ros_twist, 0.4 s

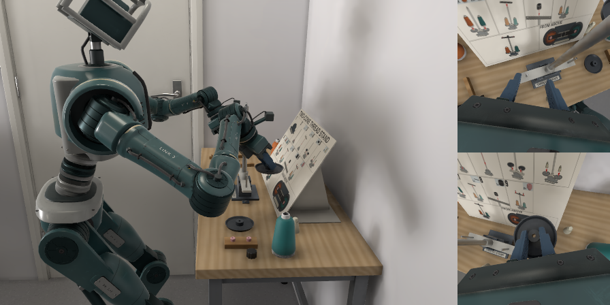R 506 -111 177, 60 16 -78, 27 -96 1, 22. L 467 142 154, 43 -37 -83, -65 -76 0, 50. Base. Camera 126 -1149 594, 22 92 -33, 97 -23 1

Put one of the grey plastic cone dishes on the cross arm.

right_twist: {linear: {x: -0.079, y: 0.193, z: -0.061}, angular: {x: 0.03, y: 0.01, z: 0.35}}
right_gripper: {position: 0.001}
left_twist: {linear: {x: 0.000, y: 0.000, z: 0.000}, angular: {x: 0.00, y: 0.00, z: 0.00}}
left_gripper: {position: 0.050}
cmd_vel: {linear: {x: 0.000, y: 0.000}, angular: {z: 0.000}}
